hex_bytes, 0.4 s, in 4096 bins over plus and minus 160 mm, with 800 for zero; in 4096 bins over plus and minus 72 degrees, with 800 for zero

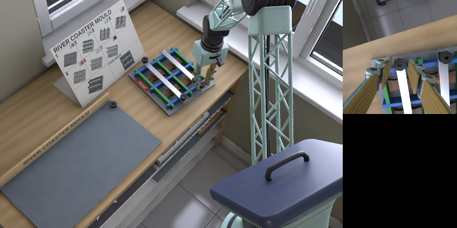R 266 1400 1121, 0 100 0, -91 0 -42, 41. Camera 2289, 8 83 56, 100 -9 0

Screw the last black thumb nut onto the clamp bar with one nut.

7FD81675B8008007B9C48
